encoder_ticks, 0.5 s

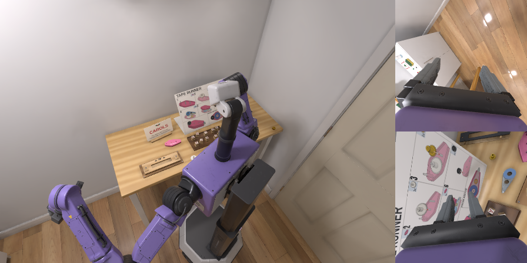R joints 165 -12 -26 136 -42 -8 -65, 413 -456 204, 34 -50 -80, -94 -12 -32, 34. L joints 144 111 71 115 -56 -145 166, 358 588 285, 26 31 -91, -88 -32 -36, 94. Torso joints 750. Base. Camera -181 445 1142, 42 -50 -76, -73 -68 4
3923,1913,1757,3590,1567,1957,1312,34,3685,3308,2856,3360,1409,398,3942,94,750,0,0,2048

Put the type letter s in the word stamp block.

3839,1976,1943,3544,1823,1693,1497,34,3685,3308,2855,3360,1409,399,3942,94,750,0,0,2048
